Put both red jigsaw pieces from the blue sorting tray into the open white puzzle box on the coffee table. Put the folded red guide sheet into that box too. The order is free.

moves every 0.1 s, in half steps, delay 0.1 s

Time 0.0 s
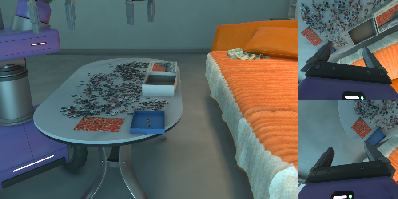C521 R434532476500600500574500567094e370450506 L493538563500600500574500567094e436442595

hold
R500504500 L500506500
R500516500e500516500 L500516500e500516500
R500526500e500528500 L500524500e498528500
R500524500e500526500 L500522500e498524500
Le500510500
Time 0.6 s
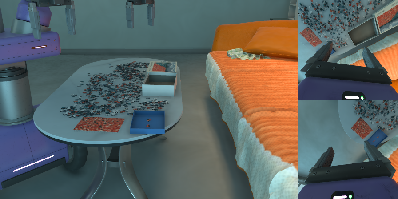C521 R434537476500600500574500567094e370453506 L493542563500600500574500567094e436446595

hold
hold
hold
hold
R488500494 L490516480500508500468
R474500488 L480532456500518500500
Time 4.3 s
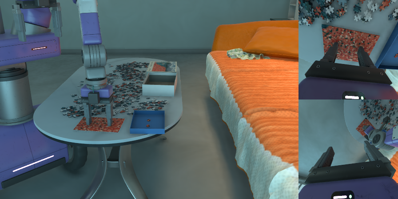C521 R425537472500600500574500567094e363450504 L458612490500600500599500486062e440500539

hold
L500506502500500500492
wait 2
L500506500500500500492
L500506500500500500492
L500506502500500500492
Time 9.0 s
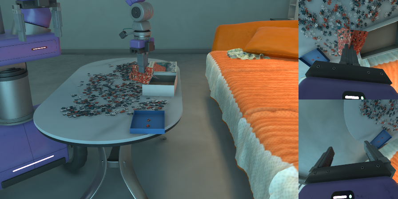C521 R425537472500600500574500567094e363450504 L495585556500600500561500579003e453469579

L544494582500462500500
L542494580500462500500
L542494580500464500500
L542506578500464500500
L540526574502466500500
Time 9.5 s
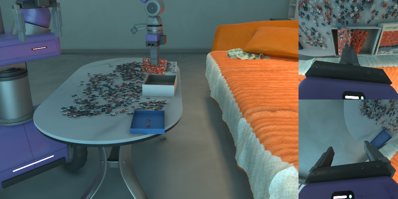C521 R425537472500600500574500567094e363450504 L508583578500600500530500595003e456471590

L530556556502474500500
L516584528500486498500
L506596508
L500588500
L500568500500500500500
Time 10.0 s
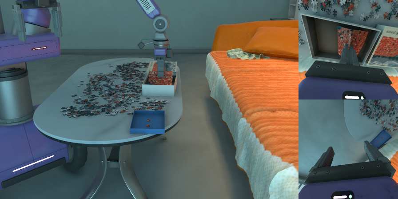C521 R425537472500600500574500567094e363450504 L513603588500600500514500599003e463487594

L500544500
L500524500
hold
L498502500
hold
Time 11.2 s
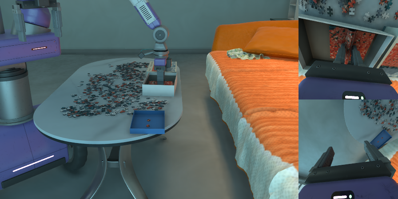C521 R425537472500600500574500567094e364450504 L513611588500600500514500599029e465496594

hold
L500486500
L500460500
L500432498
L500410496500502500500
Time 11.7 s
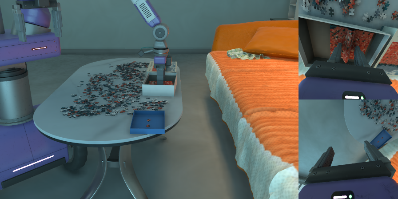C521 R425537472500600500574500567094e364450504 L513607588500600500514500599040e464492594

L500416482498510500500
L496440460496522498500
L494470440496530496500
L492492432496534496500
L492504430494536496500
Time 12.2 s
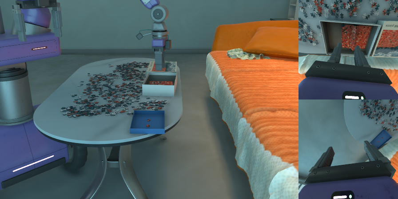C521 R425537472500600500574500567094e364450504 L512589580502600498528502596040e459478593

L492508432494534496500
L494506432494534496500
L494506432496536496500
L492506432496536496500
L490506430494534496500
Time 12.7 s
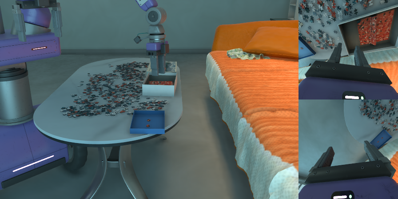C521 R425537472500600500574500567094e363450504 L510591561504600492559504581040e459479587

L492506432494534496500
L492506432494534496500
L492506432494534494500
L492506432494536494500
L492506432494536496500
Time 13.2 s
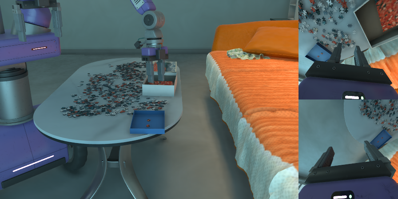C521 R425537472500600500574500567094e363450504 L507592542504599485582505557040e460483581

L490506432496534496500
L492506432496534496500
L492506430494534496500
L492508434494534496500
L490506432494534496500
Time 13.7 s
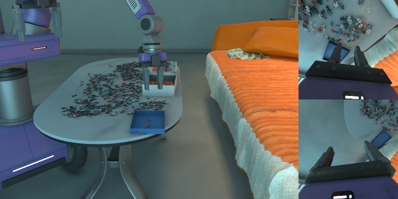C521 R425537472500600500574500567094e363450504 L504594523502598480596504526040e460490575

L490508428494534494500
L490514422494534494500
L490522422496526496500
L490532428498516498500
L492532442
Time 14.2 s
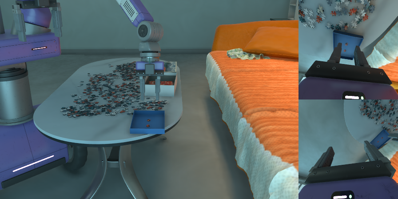C521 R425537472500600500574500567094e363450504 L501598503499597475600500496040e458502565

L496526460
L498514478
L498506490
hold
hold
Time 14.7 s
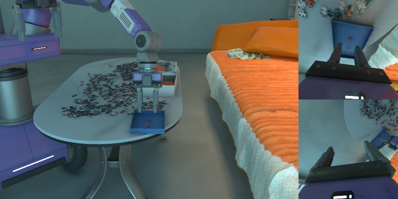C521 R425537472500600500574500567094e363450504 L499603493498597475600500493040e454512557

hold
hold
L502516502500500500482
L502532500
L500538500
L502532500
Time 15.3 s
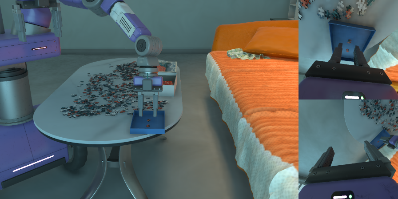C521 R425537472500600500574500567094e363450504 L499607493498597475600500493037e454516556

L502520500
L500510500
L500504500
L500504500
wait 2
L500504500500500500497
hold
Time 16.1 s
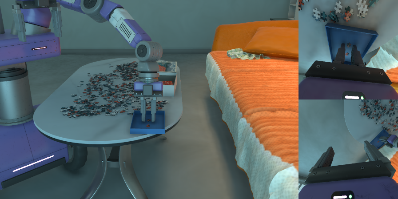C521 R425537472500600500574500567094e364450504 L500611493498597474600500493022e452522555

hold
hold
L500504500500500500497
hold
L500504500500500500497
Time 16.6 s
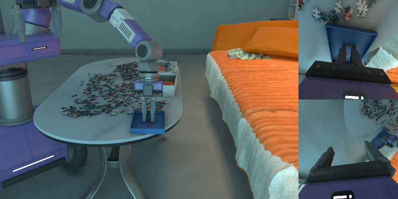C521 R425537472500600500574500567094e364450504 L500611493498597474600500493017e452522555

hold
L498504500500500500497
hold
L498504500500500500497
hold
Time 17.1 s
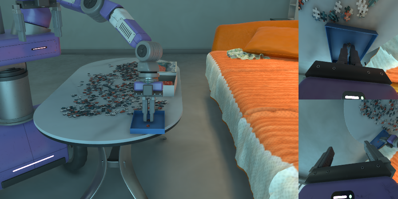C521 R425537472500600500574500567094e364450504 L500611493498597474600500493011e452522555

hold
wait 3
L500478500
L500450502
L504424514
L506420534504500500500
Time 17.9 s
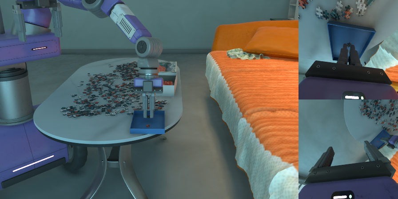C521 R425537472500600500574500567094e364450504 L500606493498597474600500493011e454515556

L512442562508500500500
L514468586510500500500
L518484598510500502500
L520490600510500502500e516470558
L518492600510502500500
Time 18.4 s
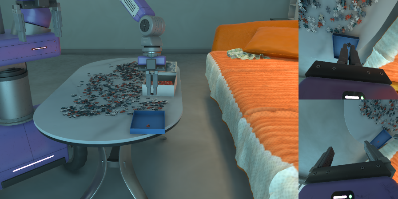C521 R425537472500600500574500567094e364450504 L503593512499598481600500493011e459496568

L518492600510500500500
L520490600512500500500
L520492600512500500500
L518492600510500500500
L518492600510500500500
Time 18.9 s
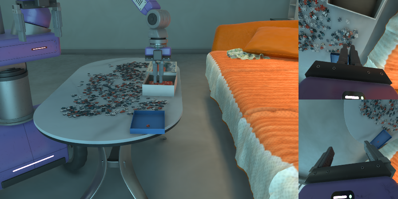C521 R425537472500600500574500567094e363450504 L509590536499599490600500492011e462489582

L520500598512500500500
L518514592510500500500
L512546566506500500500
L506576536504500500500
L502584514
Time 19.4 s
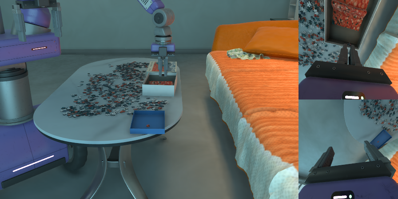C521 R425537472500600500574500567094e363450504 L515594564500600499600500493011e463489592

L502572504
L500550498500500498500
L500530498
L500512500
hold
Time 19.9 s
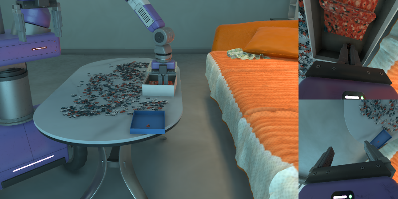C521 R425537472500600500574500567094e363450504 L515611565500600500600500493011e465502590

L500500500
hold
L500500500500500500511
hold
hold
hold
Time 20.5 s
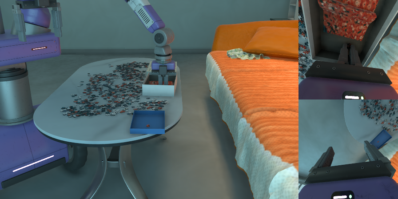C521 R425537472500600500574500567094e363450504 L515611565500600500600500493017e465502590

L500496500
L500472500
L500444498
L500418494
L498408484498500500500
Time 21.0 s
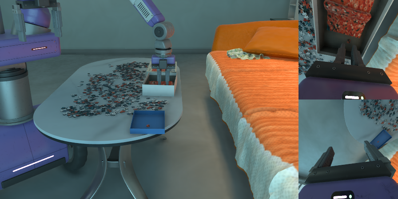C521 R425537472500600500574500567094e363450504 L515603565500600500600500493022e465497591

L492430452490500502500
L484462416484500502500
L482490396480500502500
L482504390478498500500
L482512392478498500500
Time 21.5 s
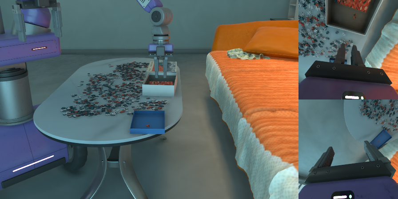C521 R425537472500600500574500567094e364450504 L511590546499599487600500493022e462487589

L482512390478498502500
L482512390478500502500
L480510390478500500500
L482510392478498500500
L482510390478498500500
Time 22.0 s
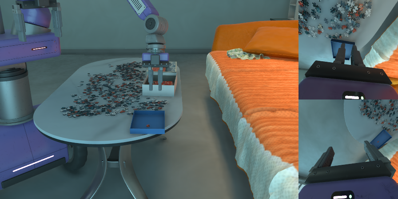C521 R425537472500600500574500567094e363450504 L505593516498594467600500494022e462495580

L482516392480500500500
L482520396484500500500
L484528410490498500500
L488534428494500500500
L492530448496500500500
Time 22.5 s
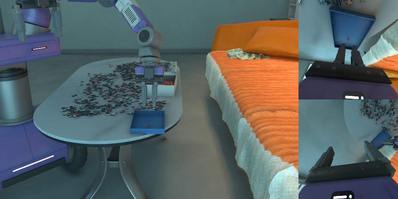C521 R425537472500600500574500567094e363450504 L500599489497589454600500495022e459508566

L494520468
L498508486
L500502496
hold
hold
hold
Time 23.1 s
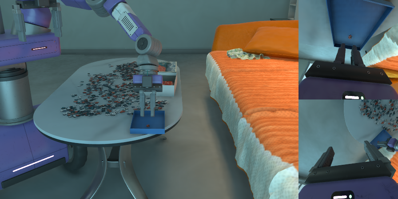C521 R425537472500600500574500567094e363450504 L499603483497588453600500495022e456517560

L500516502
L502532502498500500500
L502538502
L502532502498502500500
L500520500
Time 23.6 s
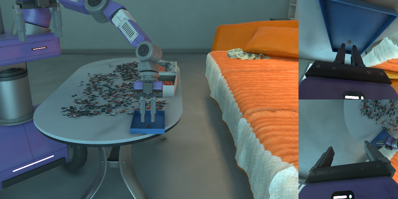C521 R425537472500600500574500567094e363450504 L499609483497588452600500495022e455522559

L500510500
L500504500
hold
hold
L500504500500500500497
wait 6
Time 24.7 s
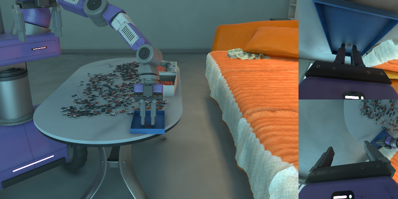C521 R425537472500600500574500567094e363450504 L499610483497588452600500494021e454526559

L498504500500500500497
hold
L498504500500500500497
hold
L498504500500500500497
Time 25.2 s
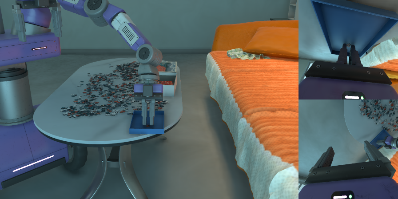C521 R425537472500600500574500567094e363450504 L499610483497587451600500494013e454525559

hold
L500504502502500500497
hold
hold
hold
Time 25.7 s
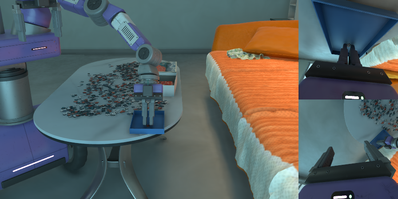C521 R425537472500600500574500567094e363450504 L499610483498588452600500494010e454525559

hold
L498476500
L500446504
L502422520502500500500
L502420544508500500500
L504442574514500500500
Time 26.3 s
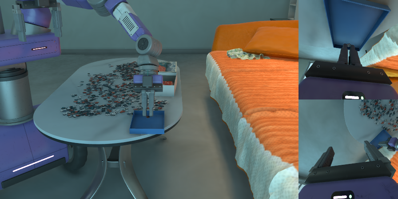C521 R425537472500600500574500567094e363450504 L499600485498588452600500494010e457513562

L504472600518500500500
R500500500 L506490612520500502500
L506492614520500502500
L504492612520500500500
L504492612520500498500
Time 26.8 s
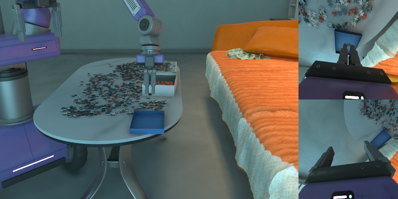C521 R425537472500600500574500567094e363450504 L501592511498594467600500495010e461493576

L506492612520500500500
L506492614520500500500
L504492612520502500500
L504492612520500500500
L506496612520500500500e496480538
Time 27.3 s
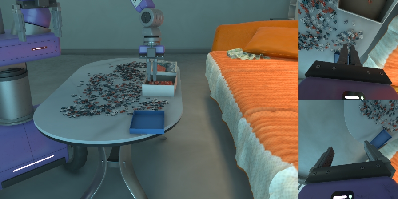C521 R425537472500600500574500567094e363450504 L503589542500599485600500494010e460482587

L506508606520500500500
L504542580514500500500
L502574548508500500500
L500586524506500500500
L500576506
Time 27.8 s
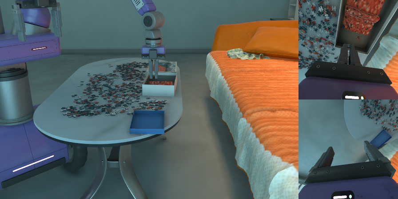C521 R425537472500600500574500567094e363450504 L505597566500600499600500494010e462484593

L500554498
L500532498
L500514500
hold
hold
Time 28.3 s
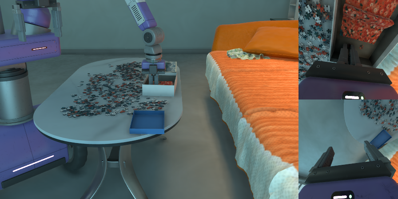C521 R425537472500600500574500567094e363450504 L505610567500600501600500494010e464494591

hold
L500500498500500500514
hold
L500500500
hold
hold
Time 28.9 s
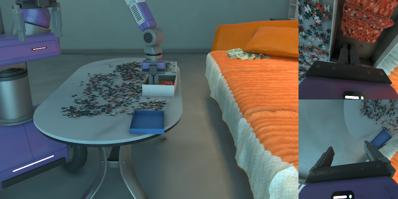C521 R425537472500600500574500567094e363450504 L505610567500600501600500494012e464494591

hold
L500486500
L500462500
L500436498
L500416500
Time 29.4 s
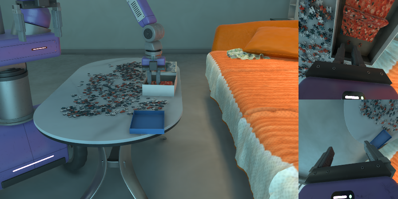C521 R425537472500600500574500567094e363450504 L505605567500600500600500494024e463491591

L488410504
L468414508
L450430512
L438452516
L440470514
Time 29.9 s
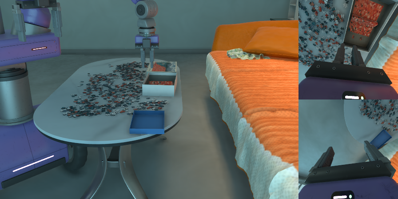C521 R425537472500600500574500567094e363450504 L497583569501600500600499494024e456470595

L452480510
L470488506
L488496504
hold
hold
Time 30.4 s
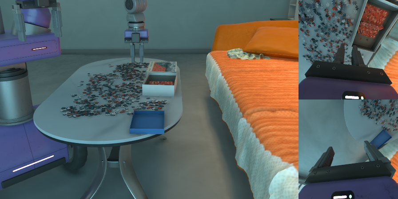C521 R425537472500600500574500567094e363450504 L488579571501600500600500494024e450461598

hold
hold
hold
hold
hold
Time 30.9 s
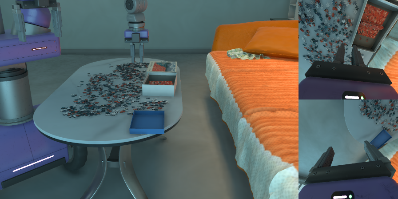C521 R425537472500600500574500567094e363450504 L488579571500600501600500494024e450462598

hold
hold
hold
hold
hold
